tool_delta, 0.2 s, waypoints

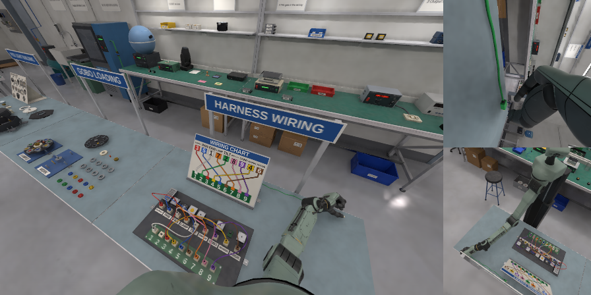R 642 820 394, 76 55 -35, 45 -7 89, 11, tips 19 35 149, 21 78 150, 7 53 89, -13 49 80. Base. Head 46 42. Camera 1660, 0 67 74, 100 0 0

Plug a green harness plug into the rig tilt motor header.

R513501517502498501501t500500500i500499500m500500499r500500500 E499500
